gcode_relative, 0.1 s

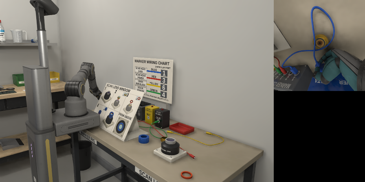R 451 193 45, 41 -91 -7, 4 10 -99, 4, tips 14 27 91, 15 49 93, 5 38 52. Base. Camera -477 -1249 531, 62 75 -21, 77 -64 0

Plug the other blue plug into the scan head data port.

G91 G1 X2.8 Y-0.2 Z-0.7 A0.0 B0.0 C0.0 S0.0
